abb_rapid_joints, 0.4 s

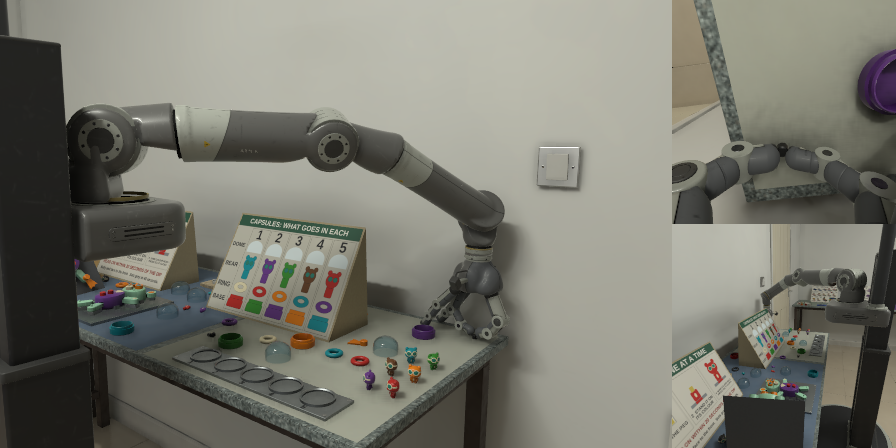R joints 36 84 20 38 -43 72 -127, 712 -369 11, 0 0 -100, 9 100 0, 4, tips 0 -16 158, 30 117 163, 0 12 160, -30 115 165. Torso joints 854. Base. Camera -376 -929 441, 73 67 -15, 67 -74 1
MoveAbsJ [36.1,83.6,20.0,37.7,-42.6,71.9,-127.0], vmax, fine, tool0;
g_MoveTo 4.4;
Set_thumb [0.0,-16.2,157.9];
Set_index [30.3,116.9,162.9];
Set_middle [0.0,11.5,159.9];
Set_ring [-30.3,115.4,164.9];
Set_torso [854.2];
Set_base [0.0,0.0,0.0];

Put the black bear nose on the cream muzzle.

MoveAbsJ [36.5,81.2,20.0,40.1,-42.5,72.1,-126.7], vmax, fine, tool0;
g_MoveTo 0.5;
Set_thumb [0.0,-14.3,157.0];
Set_index [30.3,116.4,164.0];
Set_middle [0.0,10.1,159.3];
Set_ring [-30.3,119.7,161.6];
